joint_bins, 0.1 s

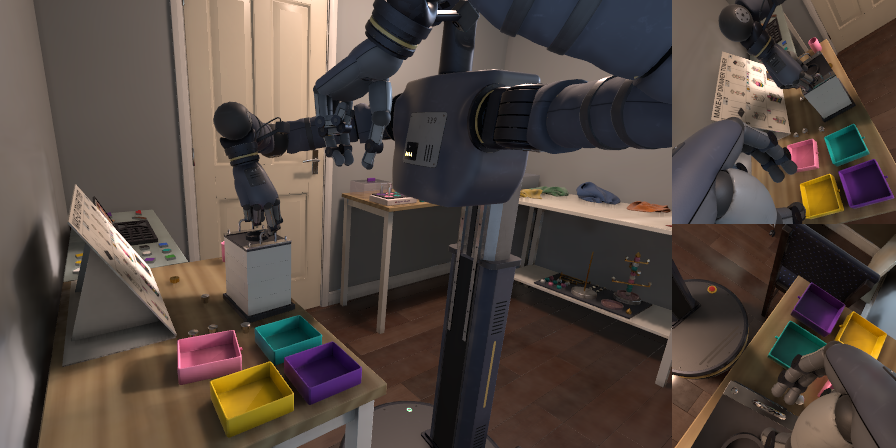R joints 75 28 -74 95 94 -96 -30, 453 -90 224, -13 -44 -89, -21 89 -41, 30, tips 15 24 124, 23 69 125, 7 69 125, -10 40 64, -22 40 57. L joints 95 74 -70 115 118 -78 -24, 420 249 397, 0 0 -100, -34 94 0, 26, tips 15 -26 124, 24 -67 125, 6 -67 125, -10 -40 66, -21 -39 60. Torso joints 757. Base. Camera 649 680 437, -41 -87 -26, -91 42 3

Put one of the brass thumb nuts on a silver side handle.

128 130 130 128 124 133 136 85 128 128 128 128 128 128 128 128 128 128 128 129 128 128 128 128 128 128 128 128 128 128 69 128 128 128 128 128 128 128 128 128 128 128 128 128 128 128 128 128 128 128
